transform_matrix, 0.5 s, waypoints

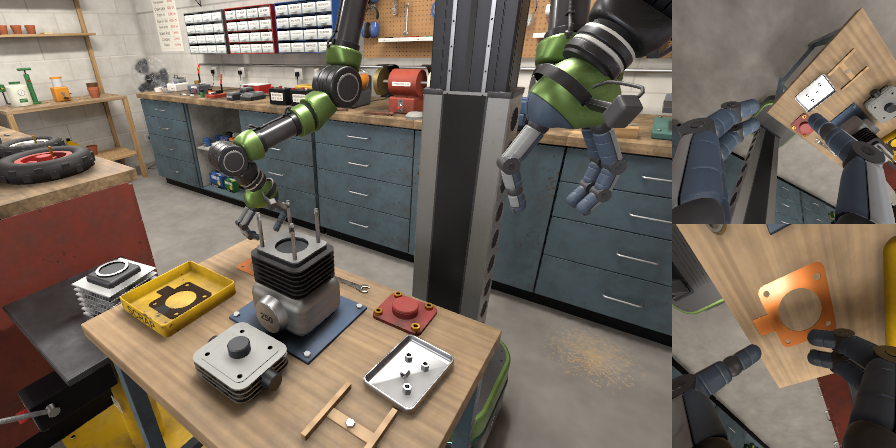R 423 -321 79, 0 0 -100, 96 -29 0, 45, tips 0 -31 129, 12 31 131, -12 31 130. L 537 333 365, 0 0 -100, 59 -81 0, 54, tips 0 36 146, 12 -35 146, -12 -34 146. Base. Camera 1027 395 549, -70 -56 -44, -61 79 -4
right matrix: 0.291 0.957 0.004 0.423 0.957 -0.291 0.002 -0.321 0.003 0.003 -1.000 0.079; gripper: 0.045; thumb: 0.000 -0.031 0.129; index: 0.012 0.031 0.131; middle: -0.012 0.031 0.130
left matrix: 0.811 0.585 0.001 0.537 0.585 -0.811 0.000 0.333 0.001 0.001 -1.000 0.365; gripper: 0.054; thumb: 0.000 0.036 0.146; index: 0.012 -0.035 0.146; middle: -0.012 -0.034 0.146
base: 0.000 0.000 0.000

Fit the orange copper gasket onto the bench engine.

right matrix: 0.008 1.000 0.000 0.396 1.000 -0.008 0.002 -0.316 0.002 0.000 -1.000 0.040; gripper: 0.046; thumb: 0.000 -0.032 0.129
left matrix: 0.811 0.585 0.003 0.538 0.585 -0.811 0.000 0.333 0.002 0.001 -1.000 0.365
